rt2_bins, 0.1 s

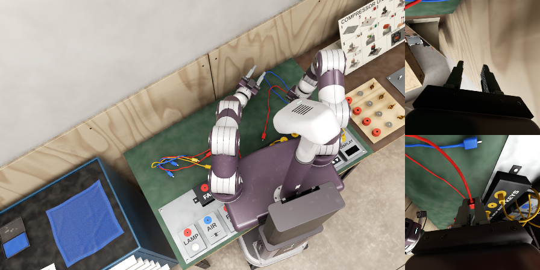R 315 -207 107, -9 40 -91, -86 -49 -13, 15. L 533 -150 160, 62 -78 -6, 75 57 34, 42. Base. Camera -282 248 1554, 40 -3 -91, -34 -93 -12

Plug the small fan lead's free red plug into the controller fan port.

0 128 128 130 128 128 132 254 120 127 126 134 127 110 142 128 128 128
